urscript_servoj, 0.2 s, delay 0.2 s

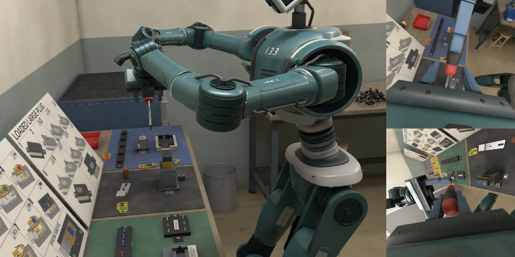R joints 102 54 -93 104 -41 53 38, 453 -76 299, 1 83 -56, 0 -56 -83, 29. L joints 89 34 -77 101 -69 59 -26, 451 -31 274, 0 -73 -68, -100 0 0, 53. Torso joints 426. Base. Camera 451 1126 554, -10 -94 -31, -99 12 -4
servoj([1.7794, 0.9357, -1.6296, 1.8134, -0.7106, 0.9266, 0.6608]) # right
rq_move(188) # right
servoj([1.5563, 0.5859, -1.3427, 1.7576, -1.2053, 1.0305, -0.4532]) # left
rq_move(131) # left
set_torso([0.426])
set_base([0.000, 0.000, 0.0000])

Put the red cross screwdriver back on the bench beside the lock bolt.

servoj([1.7786, 0.9365, -1.6289, 1.8136, -0.7095, 0.9261, 0.6599]) # right
rq_move(255) # right
rq_move(254) # left
